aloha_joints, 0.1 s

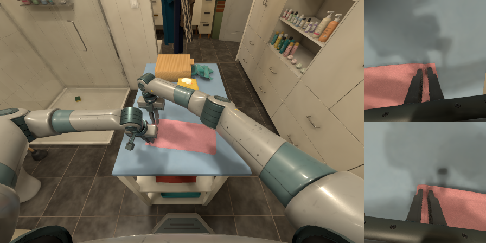R joints 69 -12 -76 50 -116 90 65, 652 156 15, -3 0 -100, -10 -99 0, 13. L joints 68 43 -92 125 52 -81 80, 523 167 17, 26 -5 -96, 10 100 -2, 13. Torso joints 768. Base. Head 0 50. Camera 132 2 639, 64 0 -77, 0 -100 0
[1.192, 0.746, -1.611, 2.179, 0.906, -1.415, 1.393, 0.10, 1.205, -0.208, -1.335, 0.865, -2.018, 1.575, 1.135, 0.10, 0.768, 0.000, 0.000, 0.000, 0.000, 0.872]

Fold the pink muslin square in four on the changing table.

[1.191, 0.736, -1.614, 2.178, 0.902, -1.425, 1.400, 0.06, 1.203, -0.206, -1.336, 0.863, -2.016, 1.579, 1.133, 0.07, 0.768, 0.000, 0.000, 0.000, -0.002, 0.871]
